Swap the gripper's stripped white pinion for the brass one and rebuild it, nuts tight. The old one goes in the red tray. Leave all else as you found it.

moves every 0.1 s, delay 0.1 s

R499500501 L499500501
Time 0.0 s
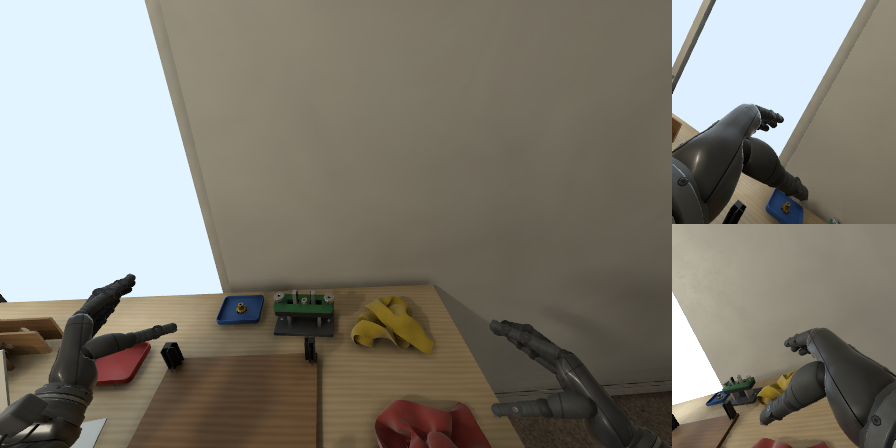C530 R564594309415529545530456585096t515488623i521606624m504606625r487607622l472604602e589618196 L421586330547515587576544451096t515512623i521394624m504394625r487393622l472396602e423638215 E487526

R499497501e497500501 L500497501
R500490500e494498503 L500490500e506492501
R500480500e493492504 L500480500e510485503
R500474500e496487504 L499474500e510479504
R499472501e499483504 L499472501e508477505
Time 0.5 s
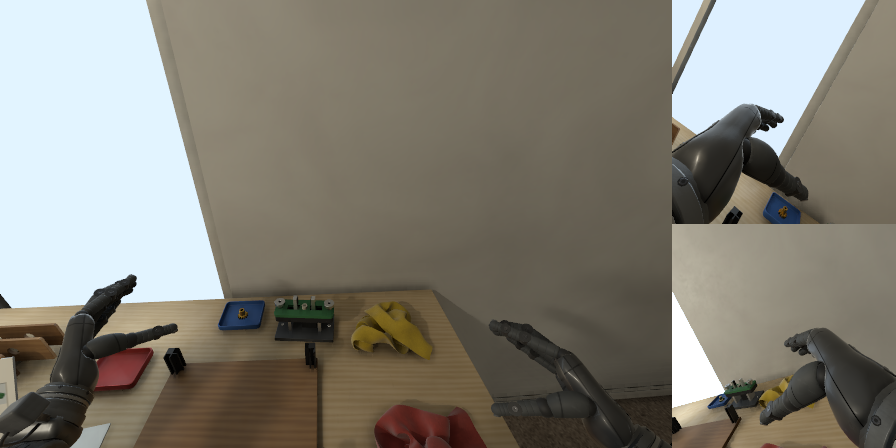C528 R563594312415529545530456585096t515488623i521606624m504606625r487607622l472604602e587622200 L421585332547515587575544451096t515512623i521394624m504394625r487393622l472396602e425639219 E487526

R499474502e500482503 L499475501500500500500e506477503
R499476502e500481502 L499477502e506478501
R500479501e498481501 L499480502e505478500
R499480501e497481501 L499481502e506478500
R499484501e494482500 L500485501e506478496
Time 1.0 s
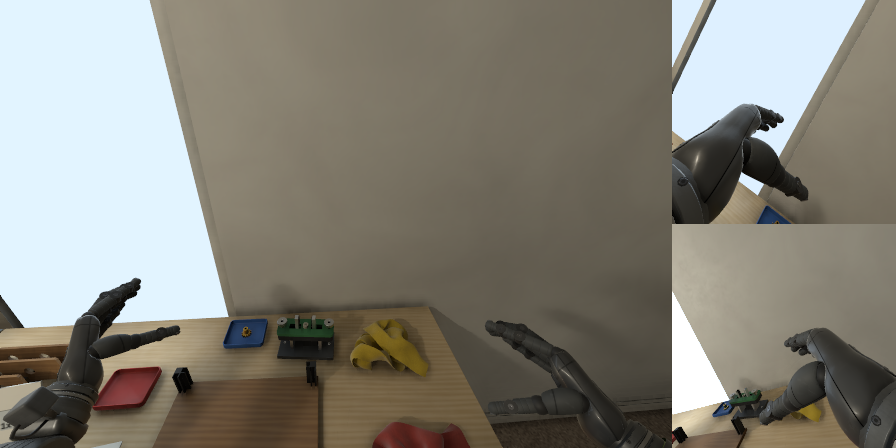C527 R563594316415529544530456585096t515488623i521606624m504606625r487607622l472604602e585625205 L419586337547515587575544451096t515512623i521394624m504394625r487393622l472396602e427640224 E487526

R499491502e494488500 Le506485496
hold
hold
L499499501
hold
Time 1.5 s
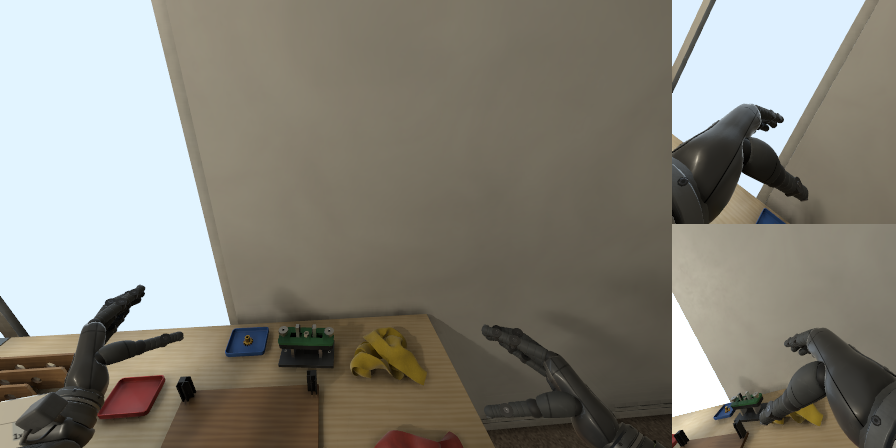C526 R562596317415529545530456585096t515488623i521606624m504606625r487607622l472604602e584626206 L419588338547515587575544451096t515512623i521394624m504394625r487393622l472396602e428640223 E487526

hold
E503506
E514527
E529558
E544586
E550599
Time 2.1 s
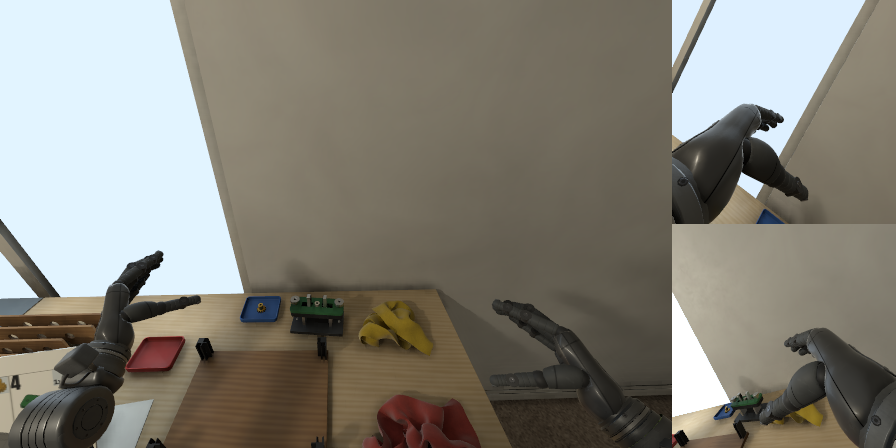C537 R570592312420529552537456582096t515488623i521606624m504606625r487607622l472604602e582622200 L430584346555515582571544444096t515512623i521394624m504394625r487393622l472396602e428636232 E493537

E545589
E531561
hold
hold
hold
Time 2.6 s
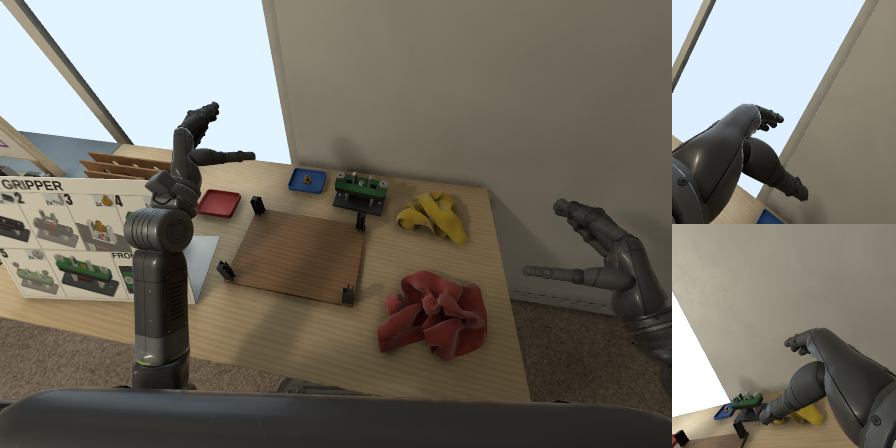C555 R583586304429529565550456575096t515488623i521606624m504606625r487607622l472604602e576616191 L450577360568515572561544434096t515512623i521394624m504394625r487393622l472396602e430630247 E502555

hold
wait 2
L505502503496502509500e485496506
L512504504493503518500e474492514
L517506506490505525500e469488523
L520509507489506529500e470485531
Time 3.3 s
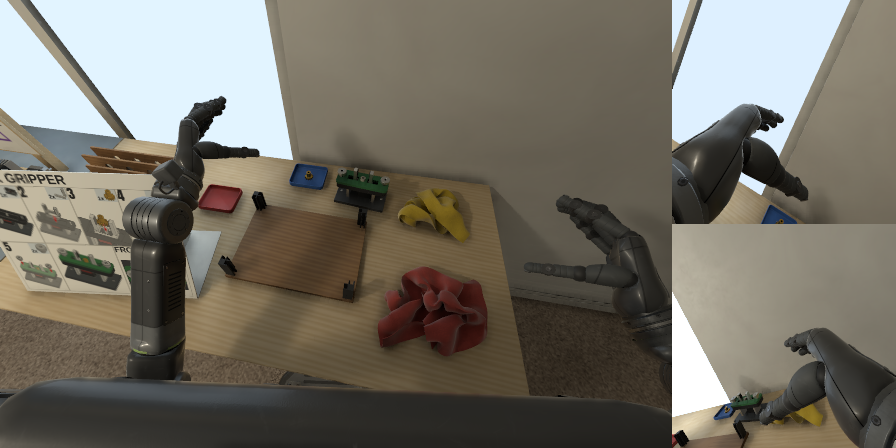C556 R583586304429529565550456574096t515488623i521606624m504606625r487607622l472604602e576616191 L454579361566530569551549429096t515512623i521394624m504394625r487393622l472396602e422627253 E502555

L522509507488506532500
L522509507488506533500
L523509507488506532500
L523510507488506532500
L523510507488506532500
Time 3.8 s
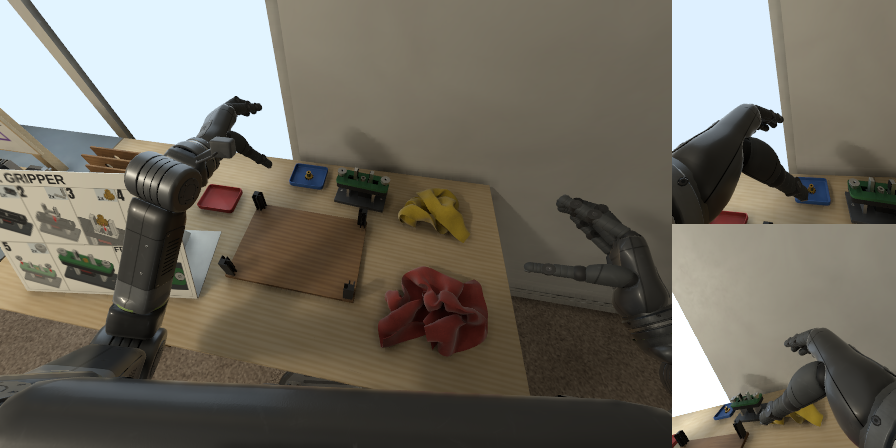C556 R583586303430529565550456574096t515488623i521606624m504606625r487607622l472604602e576616191 L464586363543574552514551415096t515512623i521394624m504394625r487393622l472396602e413616274 E502555

L522509506489506531500
L520508506490505526500
L515507504493504519500
L508503503496503511500
L502501501
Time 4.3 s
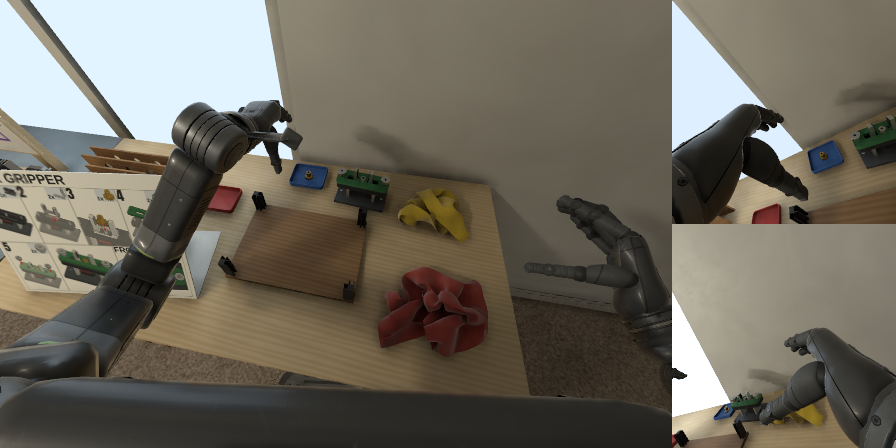C556 R583586303430529565550456574096t515488623i521606624m504606625r487607622l472604602e576616190 L472591365509593536487537408096t515512623i521394624m504394625r487393622l472396602e416606291 E502555

R499499500
hold
hold
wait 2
L500500502
hold
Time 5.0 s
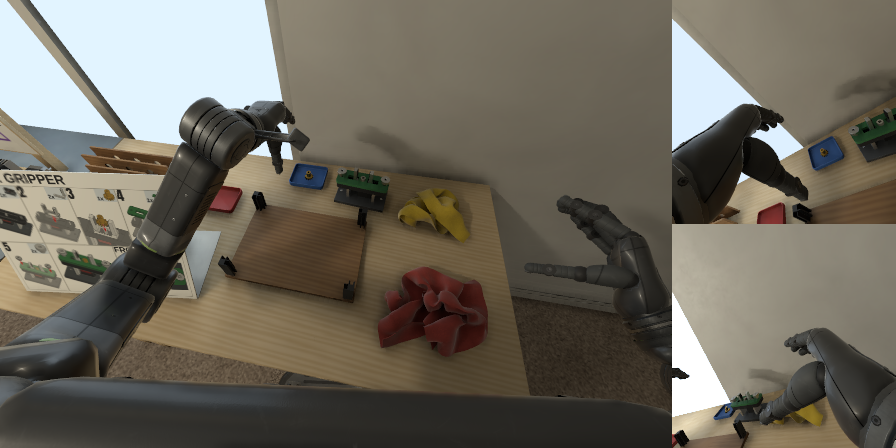C556 R583586303429529565550456574096t515488623i521606624m504606625r487607622l472604602e576615190 L472591365508593535485536408096t515512623i521394624m504394625r487393622l472396602e416606291 E502555

hold
hold
B503500505
B510501519
B519502537
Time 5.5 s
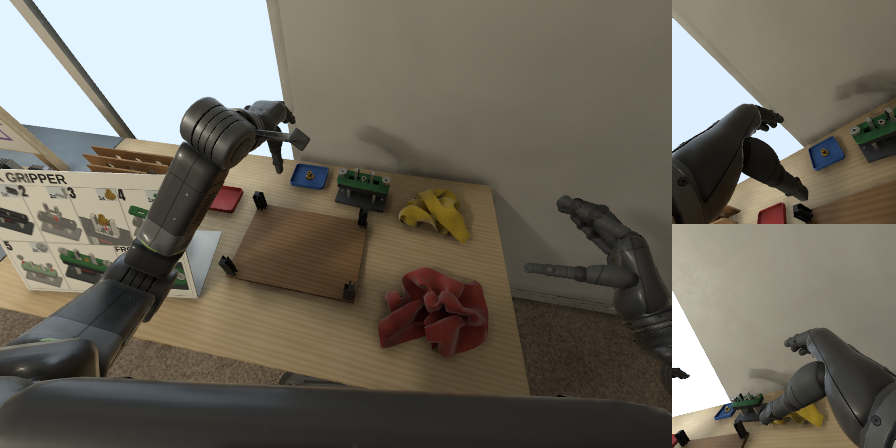C555 R583585304430529565550456574096t515488623i521606624m504606625r487607622l472604602e576616192 L473591365508593535485536408096t515512623i521394624m504394625r487393622l472396602e416606292 E502555

B526503551
B529504556
B528504552
B521503539
B510501520
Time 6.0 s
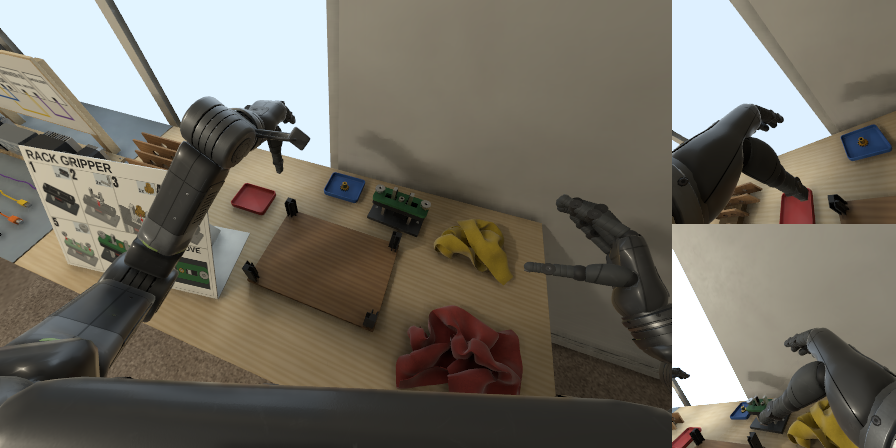C556 R583586303429529564550457575096t515488623i521606624m504606625r487607622l472604602e576615189 L472592364508593535485535408096t515512623i521394624m504394625r487393622l472396602e416606289 E502555

hold
hold
hold
hold
hold
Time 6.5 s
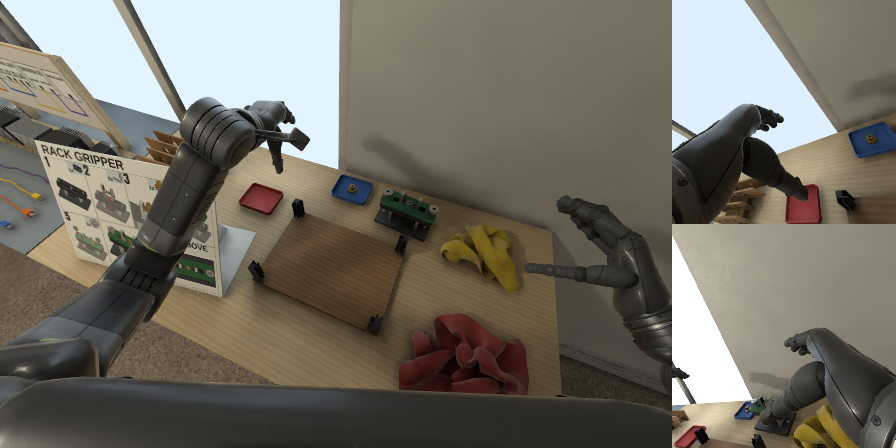C555 R583585303429529565550456574096t515488623i521606624m504606625r487607622l472604602e576615191 L472591365508593535485536408096t515512623i521394624m504394625r487393622l472396602e416606292 E502555

hold
hold
hold
hold
hold
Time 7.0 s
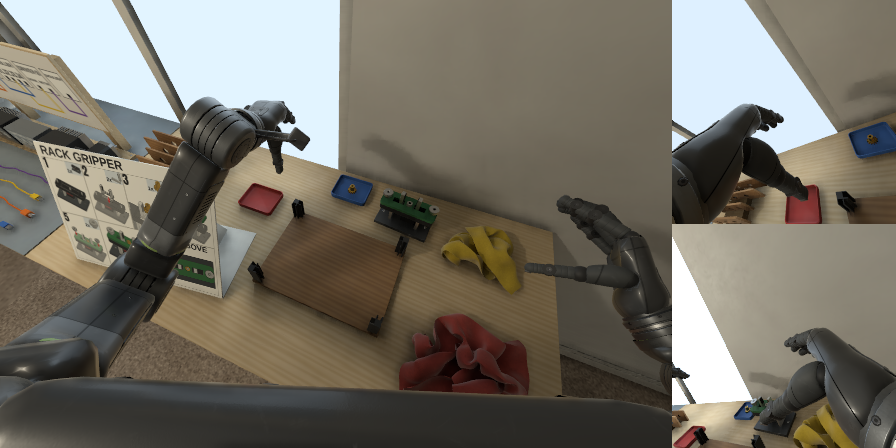C556 R583585303429529565550456574096t515488623i521606624m504606625r487607622l472604602e576615191 L473591365508593535485536408096t515512623i521394624m504394625r487393622l472396602e416606291 E502555

Ri501500500m501500500r500484501l500495502
Ri502500500r500456492l502471507
Rm502500500r502438465l506442491
Ri502500500r503451448l507441464
Rr503477457l505466455
Rr501496479l501493467
